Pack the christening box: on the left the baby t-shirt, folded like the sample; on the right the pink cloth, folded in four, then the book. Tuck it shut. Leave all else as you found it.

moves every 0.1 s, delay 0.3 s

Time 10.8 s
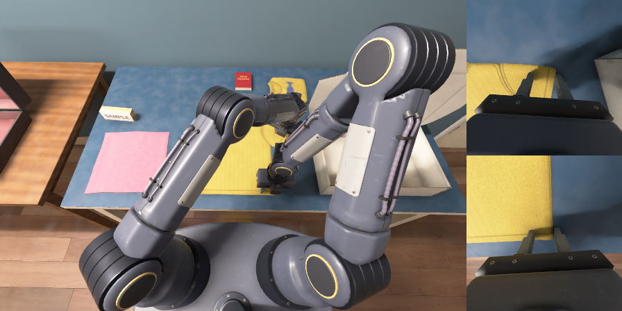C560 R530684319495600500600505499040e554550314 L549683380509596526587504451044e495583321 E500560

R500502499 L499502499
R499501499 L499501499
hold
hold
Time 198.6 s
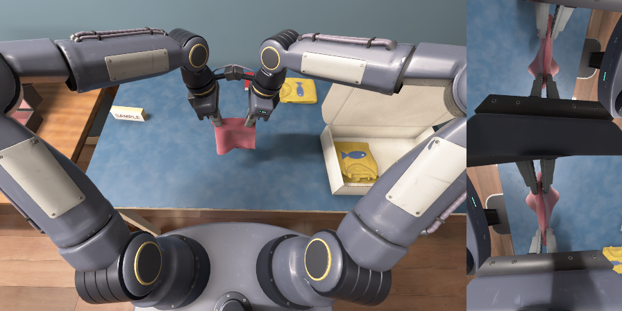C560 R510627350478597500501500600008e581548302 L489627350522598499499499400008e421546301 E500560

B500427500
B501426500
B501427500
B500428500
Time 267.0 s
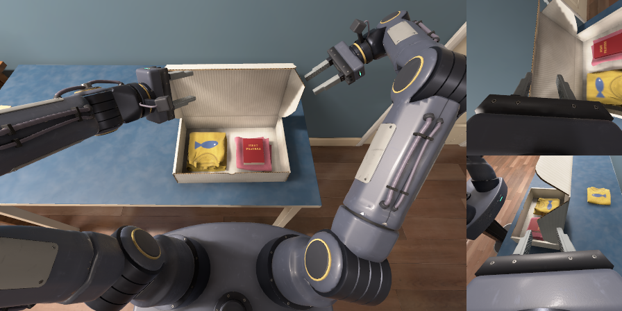C560 R556617377421557479475501597050e579562318 L471599358559541570501586449050e422532253 E500560

L474503500491504498500
L472503500491504498500
L473504500491503498500
L475504500491503499500
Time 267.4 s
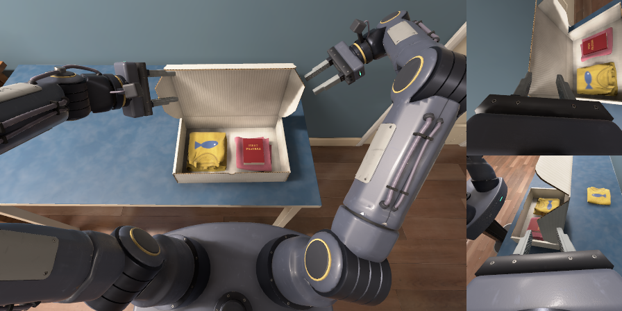C560 R556617377421557479475501597050e579562318 L460599358563549560501578437050e422532254 E500560

L477504501491503499500
L478505501491503498500e481509514
L481505502490503498500
L483505503490503498500
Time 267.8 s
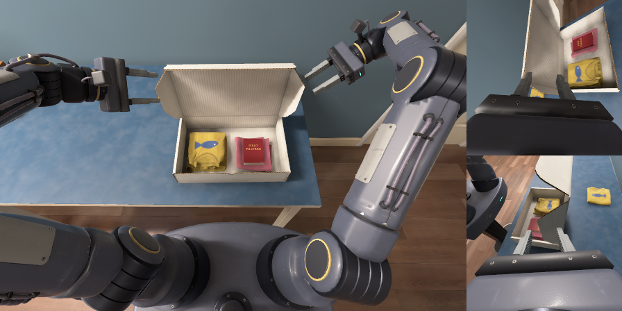C560 R556617377421557479475501597050e579562318 L449601358567555550499568427050e417533259 E500560

L486505505490504498500
L486506508490504498500
L487507511489504498500
L488508513489504498500
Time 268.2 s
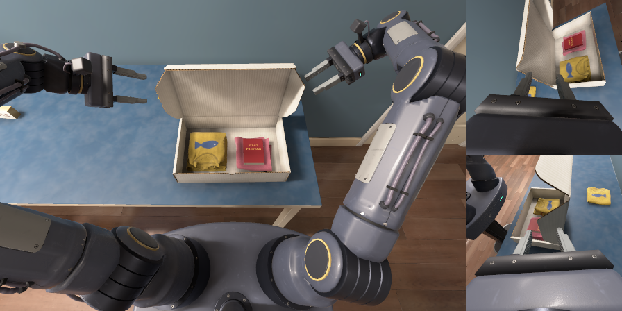C560 R556617377421557479475501597050e579562317 L441604360571559538497556417050e409537265 E500560

L489508514489504498500
L491508515489503498500e493518533
L494507515490503498500e499516534
L498506513490503498500e502515533
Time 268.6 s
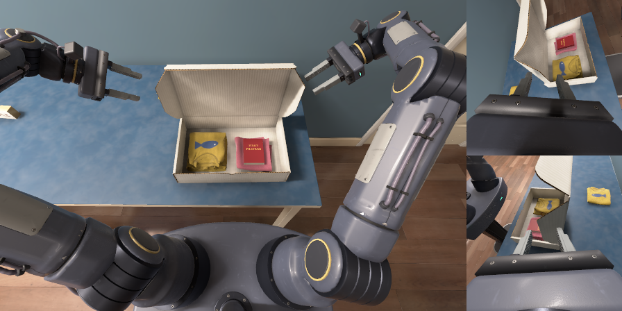C560 R556617377421557479475501597050e579562317 L435607365575562523493542409050e401545276 E500560

L499507513490503499500e504515533
L500506512491503499500e506515531
L502505512492503498500e508516530
L503505512492503498500e509517530
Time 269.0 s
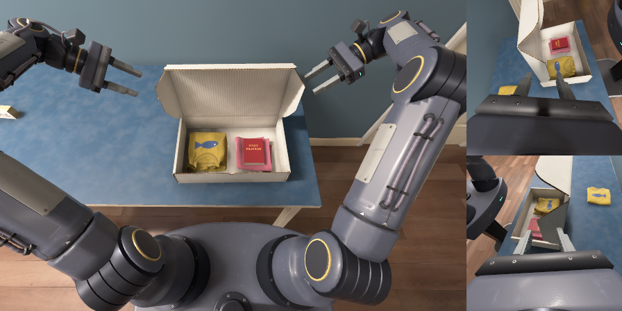C560 R556617377421558479475501597050e579561317 L432611372578563509490527404050e400552290 E500560

L503505512492503498500e510518530
L505505512492503498500e512519530
L507505512492503499500e514521529
L508505512492503499500e515523529
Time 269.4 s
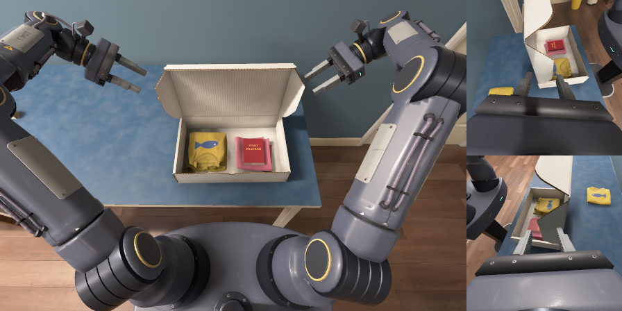C560 R556617377421558479475501597050e579561317 L433614378579561497485514402050e403558303 E500560

L508504510493502498500e513522525
L505502505496501499500
hold
hold
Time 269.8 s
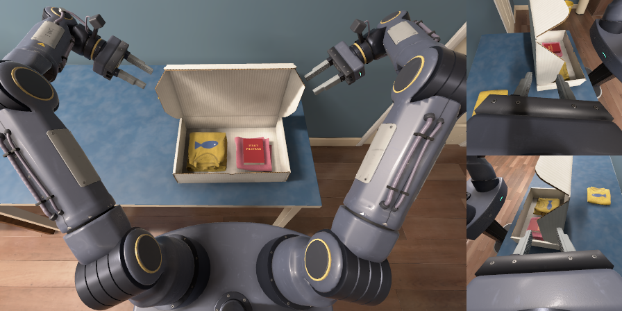C560 R556617377421558479475501597050e579561317 L436616383580558486481502402050e409567315 E500560

hold
R498499502501500501512 L502499498501500500512
R496499505 L504499498
R496500506501501500500 L506499497501500500500
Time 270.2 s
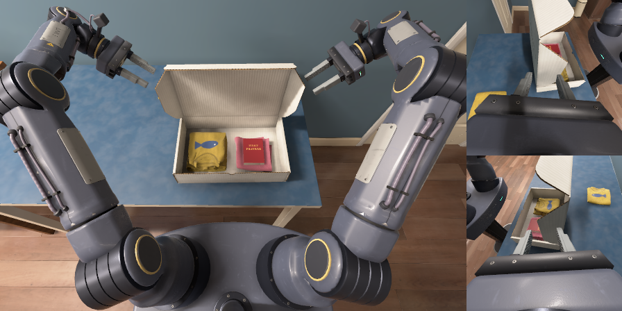C560 R556616377421557479475501597050e579561317 L436616384580558484480500402050e410570319 E500560

R495500506 L506499497
R495499505501501500500 L506499497501500500500
R496499505502501500500 L505499498501500500500
R496499506 L505499498501500500500
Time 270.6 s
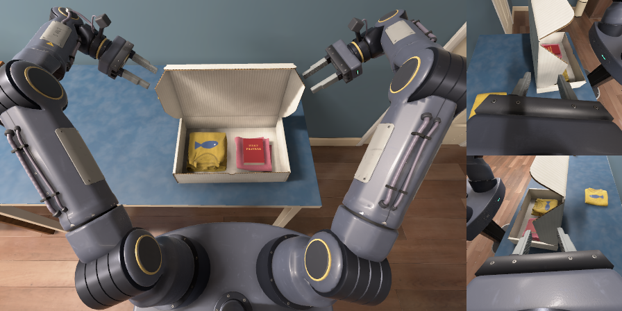C560 R554617379420557480475500597059e578562318 L438616384580558485481501402062e411568318 E500560

R495499506501501500500 L505499498
R495499506 L506500497501500500500
R495499505501501500500 L506500497
R494499502 L507499498
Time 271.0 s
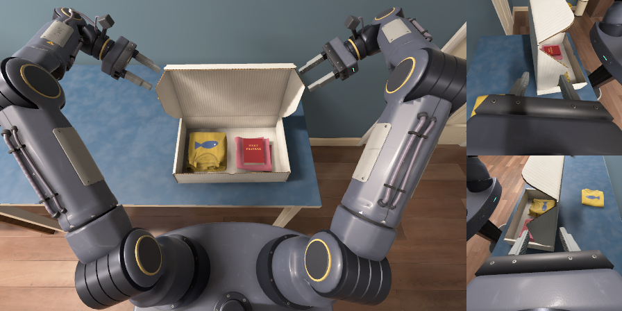C560 R552616382420558482476498597062e578563319 L441616383580558486481503402062e411566317 E500560

R492499499 L508499498
R492499498 L509499498
R493499497 L508499497
R492499496 L508499496
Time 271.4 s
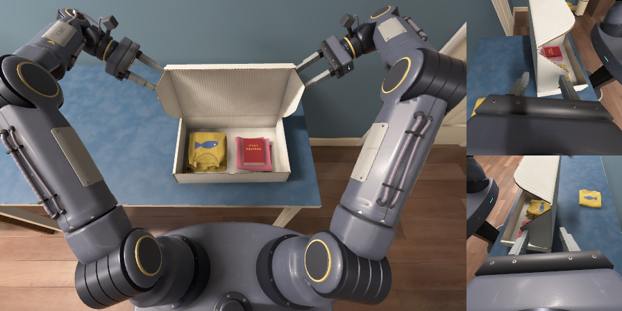C560 R550616384420558483477497597062e577564320 L443616383580558486481503402062e412565316 E500560

R491499496 L508499496
R491499496 L509499497
R492499497 L509499498
R492499497 L509500497
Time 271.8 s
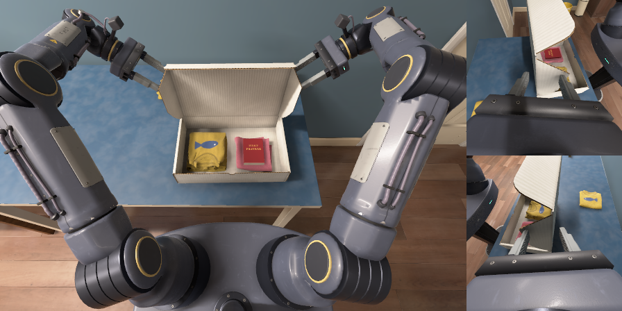C560 R546616383420558483477497597062e575562319 L447616382580558486480503402062e413563315 E500560

R492499498500500501489 L508500498500500500489
R493499498501500501500 L507499498501499500500
R494500497 L506499497
R496500494501500500500e495495497 L504499494502500500500
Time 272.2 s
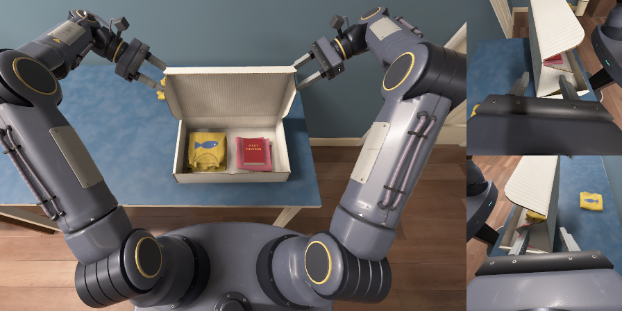C560 R543616383420558483477497597062e574560318 L450616381580558486480503402062e414561314 E500560

R498500493502500500500 L502500494
R499500493502500500500 L501500493502500500500e502495497
R500500493502500500500 L500500494502500500500e504494497
L500499496e503497499
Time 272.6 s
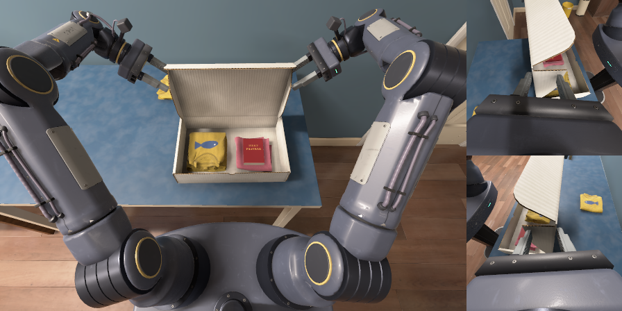C560 R541616381420557484477495597051e573559317 L452616380580558487481505402051e415559313 E500560

hold
hold
hold
R499501495502500500500 L502501495502500499500
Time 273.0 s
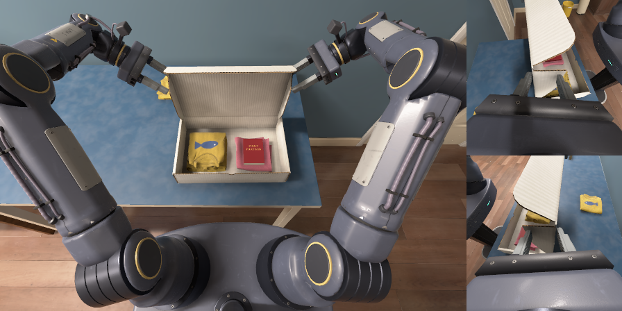C560 R541617380420558485477493597051e573556315 L452617378580559488481507402051e416557311 E500560

R498502491504500501500 L503502491504501498500
R497501489505499501500 L503502489505501498500
R498501489506498502500 L503502488506502498500
R499502488507498503500 L502502487507503498500
R500503487507498503500 L502503487507503498500
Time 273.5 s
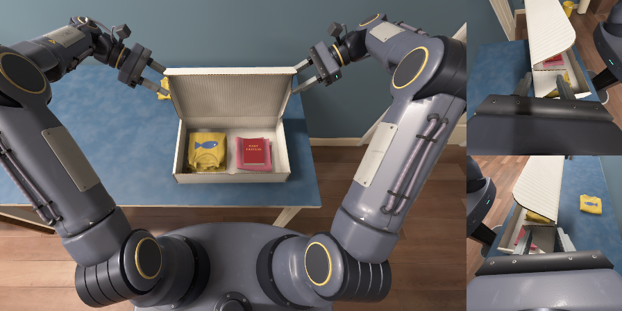C560 R540617378419558487477490597051e574555313 L453617377581558489480510402051e415556310 E500560

R500504486507497502500 L502504486507502497500
R499505485507497502500 L501504486507503497500
R499505485507497503500 L501505485508503498500
R499506485508496503500 L501506485508503498500
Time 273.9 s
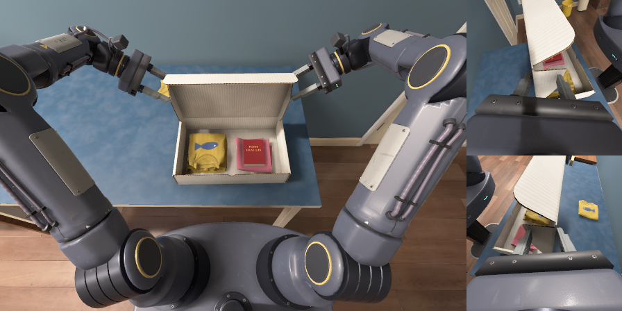C560 R540618373418556490475480595051e576552309 L453619372582556492477520405051e413553305 E500560

R499507485508496502500 L502506485508504498500
R499507485508497502500 L502507485508504498500
R499507485508496502500 L502508485508504498500
R499508485508496502500 L502508485508504498500
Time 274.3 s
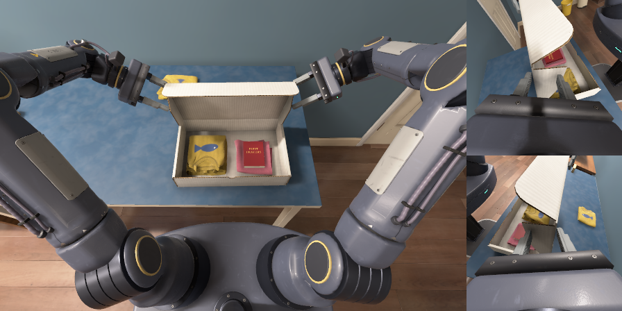C560 R540621367416554492471468590051e578549305 L454621366584554495474532409051e411551301 E500560

R499509486508496502500 L501508486508504498500
R499509487508496502500 L501509486508504498500
R499508488508496502500 L501509488508504499500
R499509488507497501500 L502509488507504499500
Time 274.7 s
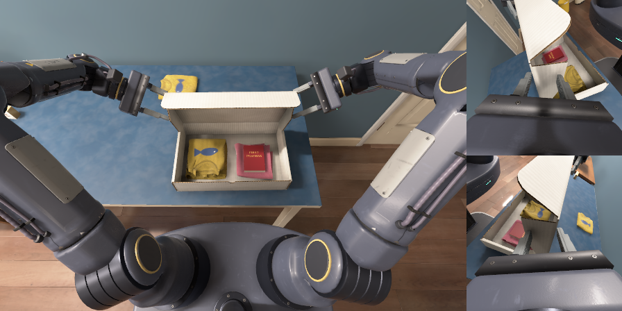C560 R540624361415552494467456584051e580548302 L454624360586551496470544415051e409549298 E500560

R499509488506497501500e510503496 L502509488507503499500
R499509489506496501500e520507493 L502509489506503499500
R499508490506496501500e527511492 L501508491506503500500
R499507492506497501500e527512491 L501507492506503500500
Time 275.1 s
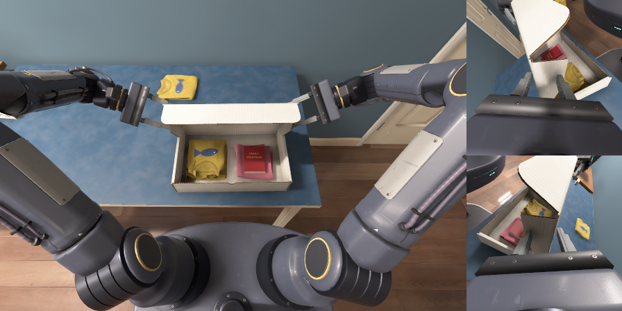C560 R539628356414550495464446576051e582548300 L455628355587550497466554423051e408549296 E500560

R499507493505498501500e524512492 L501506493505503500500
R500505494504498500500e519510493 L501506494504502500500
R500503496e510506496 L501503496
R499501498501500500500 L501501498
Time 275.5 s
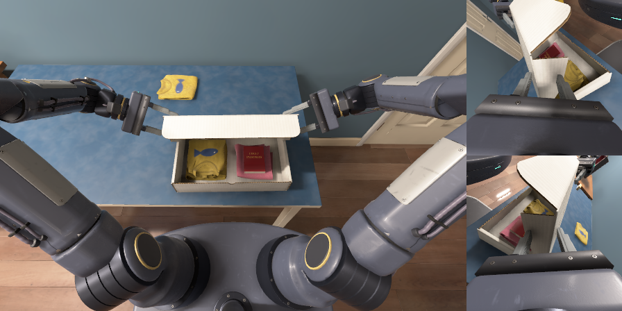C560 R539632352413549494461439569051e592551296 L455632351587549498464562430051e406550295 E500560

hold
hold
R499501497501500501500e506504499 L501502497501501499500
R499503495502499501500e512508497 L501504495502501499500
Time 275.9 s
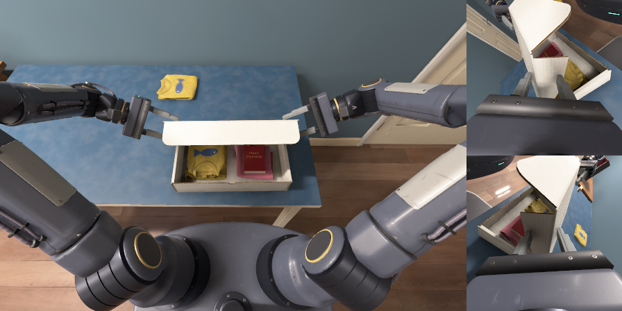C560 R539633351413549495460436566051e598554294 L455633350587549498462564433051e406550295 E500560

R500505493503499501500e516511495 L501505494503501499500
R500506493503499501500e517513494 L501506493503501499500
R500507492504499502500e519516493 L501507492504501499500
R500508492504499502500e520518493 L501507492504501499500
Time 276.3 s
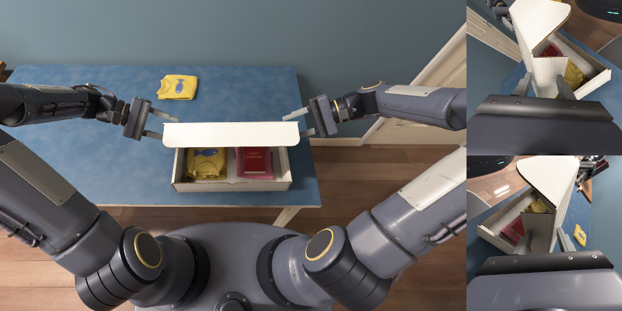C560 R539634350413549495460435564051e600556293 L455634349588548498462566435051e405550295 E500560

R500508492504499502500e520519493 L500508492504502499500
R500509492505498501500e520521492 L500509492505502499500
R499510492505498501500e519522492 L501510492505502499500
R499509492505498502500e518522493 L501510492505502498500
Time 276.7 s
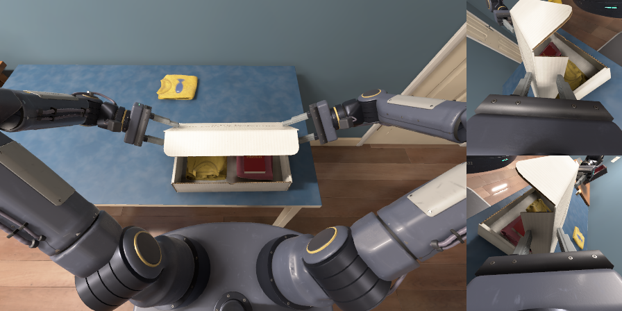C560 R539637347412547496460430560051e608562290 L455637346588547499462570439051e404551294 E500560

R499510493505498502500e517522494 L501510493505502498500
R499510493505498502500e516523493 L500510493505502499500
R500511493505498501500e514523493 L500511493504502499500
R500510494504499501500e512522494 L500511493504501499500
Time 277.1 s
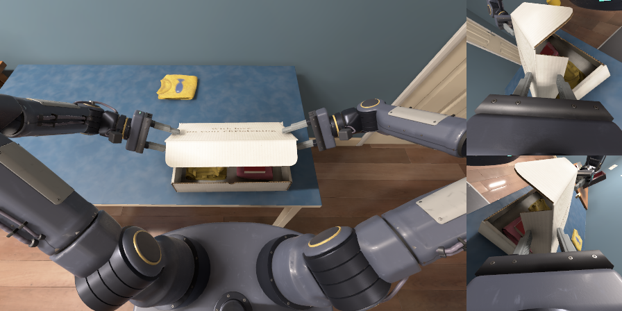C560 R539642344411545497460425553051e617571286 L455642343589545500462575446051e401553295 E500560

R499509495504499501500e511522494 L500510494505501499500
R499509495504498501500e510522495 L500510495505502500500
R499508495504498501500e508519496 L500509496504502500500
R499507496504499501500e507517496 L500508496503501499500
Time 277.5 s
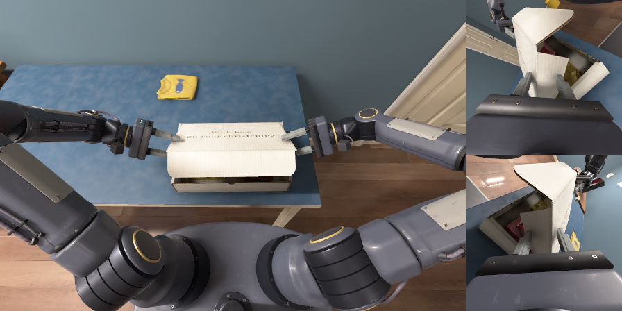C560 R539646342410544498460421547051e623581283 L455646340590543500462579452052e399556296 E500560

R499507497503499501500e506516496 L501507497503501499500
R499506497503499501500e504514498 L501506497
Re502508499 L500503498501501500500
L500501499
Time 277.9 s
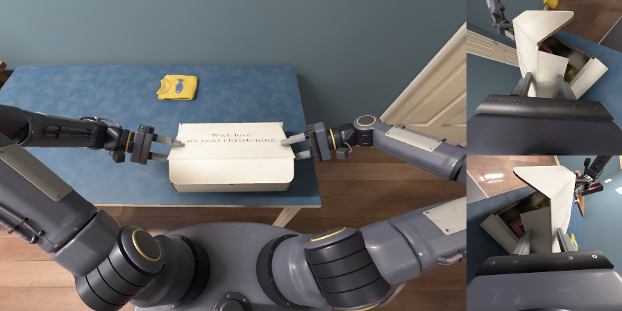C560 R539650340410543498460418541051e627589281 L455651339591542501462583458052e397559298 E500560

hold
hold
R500499499500500497500 L500500499500500504500
R501499499500500493500e498492500 L499500499500500509500
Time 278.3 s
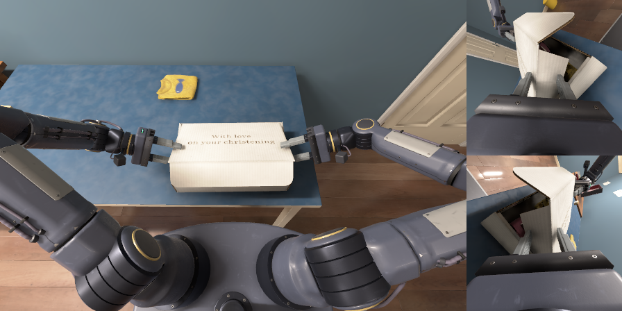C560 R539652340409542498461416538051e628592280 L455652338591542500462584460051e396560298 E500560

R501499499500500491500 L498499499501500511500
R501499499500500490500e496488501 L499498499500499511500
R501499499500500488500e496487501 L498498499500500512500
R502499498500500488500e495487501 L498498499500500513500
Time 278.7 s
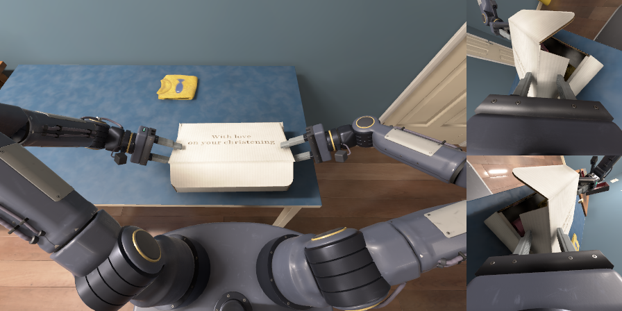C560 R539652340412548498455419538051e627590280 L455652338587549500455580461051e398558297 E500560

R502499498500500488500e494485502 L498497500500500514500
R501499499500500489500 L498496499500500514500
R501499499500500490500 L498494499499498511500
R501500498500500492500 L497493499498495506500
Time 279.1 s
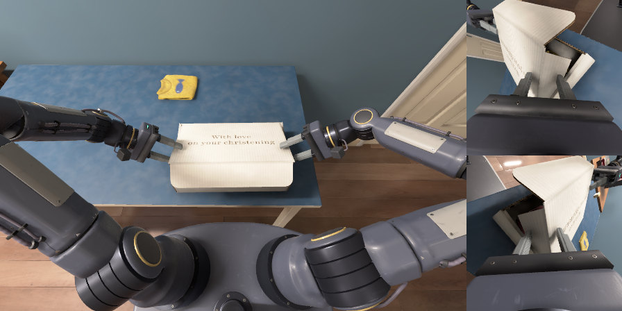C560 R540652339422563498442428538051e625584280 L454651338577564501441570460051e404550294 E500560

L497490499497494504500
R500500499500500498500 L497486499497494504500
L498483498497493504500
L498482498497493503500
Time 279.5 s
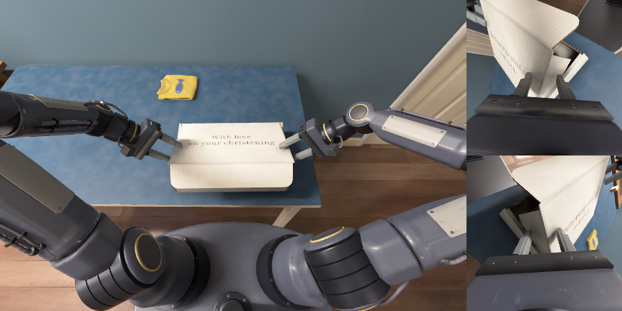C560 R541652339431572498433437538051e622576282 L453649338567574502434561456051e409544289 E500560

L498482498497493503500
L498482497496492504540
L500484497496491504540
L502487497496490505540
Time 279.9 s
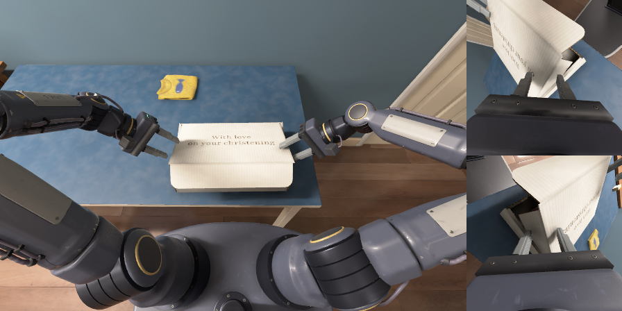C560 R541652339432573498432437539051e621576282 L452642338562578505436555446051e413539282 E500560

L505489496495489505540
L508490494494488506535
L510492494495490505500e510494487
L510494494496492504500e514494492
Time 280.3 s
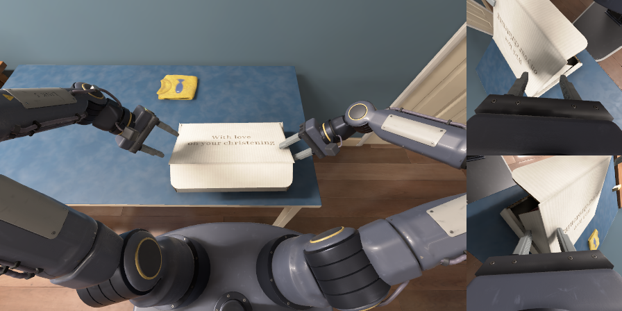C560 R541652339432573498432437539051e621576282 L453635337555583509441547434072e416535274 E500560

R500499499 L509495495496493504500e515494494
L509495495497493504500e515494494
L510495495497493503500e515494494
L511496495497493503500e516495495
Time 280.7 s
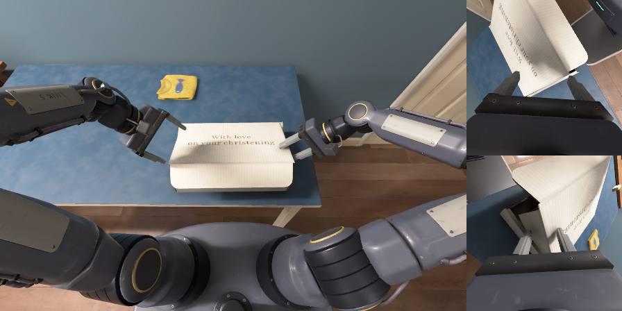C560 R541651339432573498432437539051e621576282 L457632335548587510449537423100e421533268 E500560

L511497495497493504500e518495495
L513497494496491504500e521495495
L517497494495489505500e525495495
L520499494495488506500e530495496
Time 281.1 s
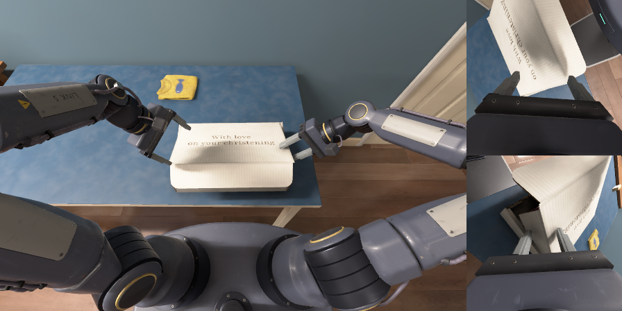C560 R541651339432573498432437539051e621575282 L461631333542590511456531416100e427530266 E500560

L522502494495489506500e537496498
L524505494495489505500e546497500
L526508494495489505500e555500500
L525510494495490505500e557504500
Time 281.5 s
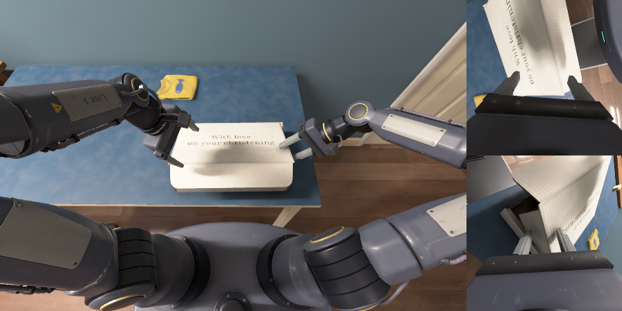C560 R541651340432573498432437539051e621575282 L469630331533594510469521407100e438528263 E500560

L522510495495490505500e550508500
L520511496496490505500
L516510497496491504500
L511509497496492503500
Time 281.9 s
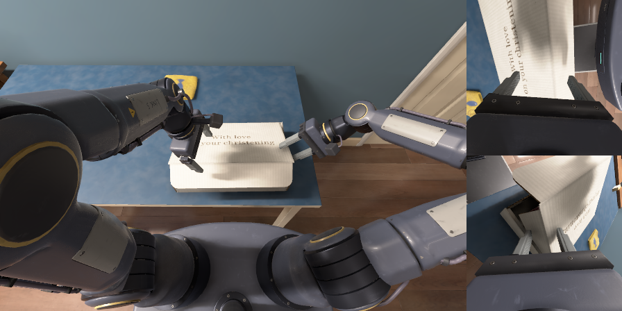C560 R541651339432573498432437539051e621575282 L480634329523597507483512402100e460528263 E500560

L507509497497494503500
L504509498498496502500
L503509498499497501500
L502508499
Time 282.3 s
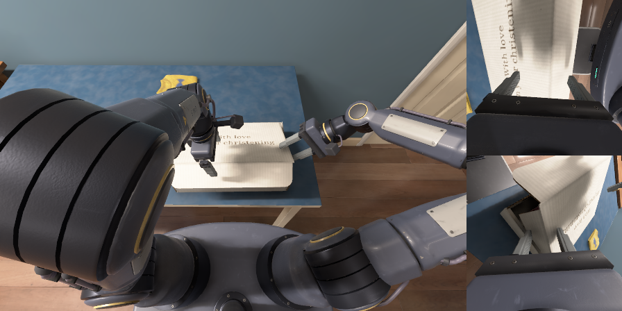C560 R541651339432573498432437539051e621575282 L486639328516599504496505400100e475532264 E500560

L501508498500499500500
L501507498499499500500
L500507499
L500507499500499501500
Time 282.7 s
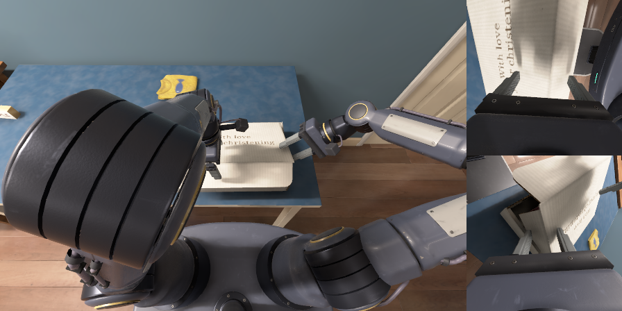C560 R541651339432573498432437539051e621575282 L488643328514599503500503400100e480534266 E500560

L499506499500499501500
L499504499
hold
L499500499
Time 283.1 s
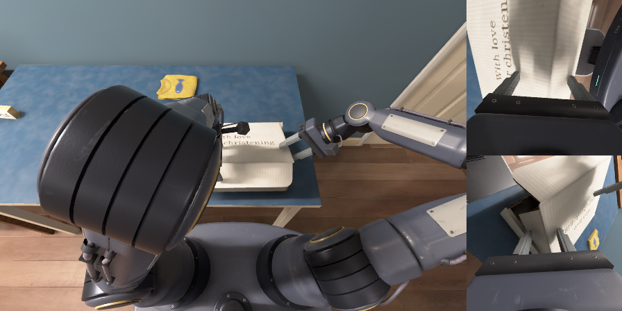C560 R541651339432573498432437539051e621575282 L489646327513599502501502400100e483535268 E500560

hold
hold
hold
hold
R498500499
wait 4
R500495499499501499500
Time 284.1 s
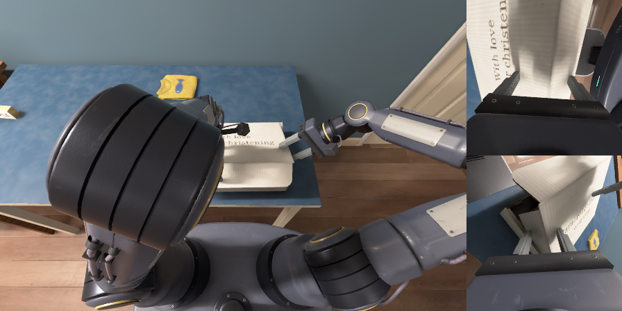C560 R540651339432573498432437539051e621575282 L489647328513599502501502400100e483536268 E500560

R502490499498503498500
R503486500498504498500
R503485500497505498500
R503485500496505497500
R502485501496505497500
